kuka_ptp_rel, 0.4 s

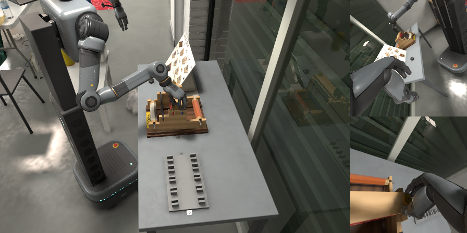R joints -33 21 5 130 -12 -84 68, 317 -466 211, -1 0 -100, 37 -93 0, 36, tips 16 21 123, 26 72 125, 6 73 125, -13 40 66. L joints 34 73 -40 73 122 -83 -104, 516 417 247, 8 -9 -99, 16 98 -8, 52, tips 17 -12 124, 27 -81 125, 6 -81 125, -13 -40 66. Torso joints 850. Base. Camera -321 -1236 1105, 45 56 -70, 78 -63 0

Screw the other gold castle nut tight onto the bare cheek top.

R: PTP_REL {A1 -16.20, A2 20.28, A3 9.04, A4 1.77, A5 36.18, A6 32.81, A7 -36.61}
R: GRIP(27.3)
R: SET_thumb({thumb_x 0.3, thumb_y 5.3, thumb_z 0.8})
R: SET_index({index_x 0.5, index_y -5.1, index_z 0.0})
R: SET_middle({middle_x 0.0, middle_y -5.9, middle_z 0.0})
L: PTP_REL {A1 -0.04, A2 0.11, A3 0.03, A4 0.18, A5 0.04, A6 0.04, A7 0.08}
L: GRIP(51.9)
